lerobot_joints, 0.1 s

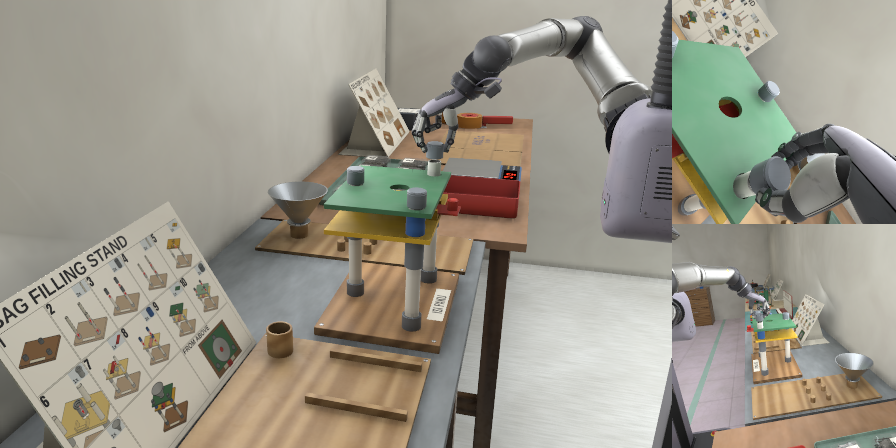R joints 147 56 55 128 -89 -62 60, 437 -99 302, 1 2 -100, 98 19 1, 27, tips 13 18 104, 20 58 105, 5 57 105, -8 36 47. Torso joints 765. Base. Camera 248 1103 617, 29 -88 -37, -95 -31 -1
{"j1.pos": 146.9, "j2.pos": 55.7, "j3.pos": 55.1, "j4.pos": 128.1, "j5.pos": -89.5, "j6.pos": -61.8, "j7.pos": 60.1, "grip.pos": 33, "thumb_x.pos": 13.0, "thumb_y.pos": 18.2, "thumb_z.pos": 104.2, "index_x.pos": 20.3, "index_y.pos": 58.2, "index_z.pos": 105.2, "middle_x.pos": 5.3, "middle_y.pos": 57.2, "middle_z.pos": 104.9, "ring_x.pos": -8.1, "ring_y.pos": 35.8, "ring_z.pos": 47.2, "t1.pos": 765.1, "forward.pos": 0.0, "left.pos": 0.0, "turn_left.pos": 0.0}

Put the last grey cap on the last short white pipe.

{"j1.pos": 146.4, "j2.pos": 55.9, "j3.pos": 54.4, "j4.pos": 128.8, "j5.pos": -90.9, "j6.pos": -61.1, "j7.pos": 60.9, "grip.pos": 15, "thumb_x.pos": 14.5, "thumb_y.pos": 32.3, "thumb_z.pos": 101.1, "index_x.pos": 19.1, "index_y.pos": 50.6, "index_z.pos": 103.3, "middle_x.pos": 5.0, "middle_y.pos": 51.8, "middle_z.pos": 102.9, "ring_x.pos": -8.1, "ring_y.pos": 35.8, "ring_z.pos": 47.2, "t1.pos": 765.1, "forward.pos": 0.0, "left.pos": 0.1, "turn_left.pos": 0.0}
